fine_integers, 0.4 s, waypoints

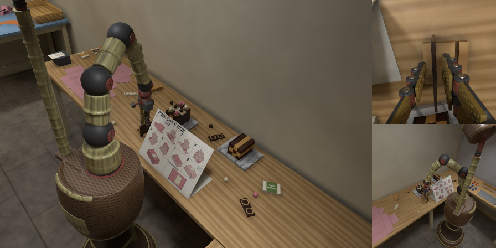R 482 124 102, 0 0 -100, 35 94 0, 26. Base. Camera -511 -721 1222, 66 38 -65, 54 -84 7
48198,12395,10232,-5509,-30897,4,2590,0,0,0

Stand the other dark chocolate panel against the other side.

48185,12390,10235,-5521,-30895,1,0,-7,-18,-3
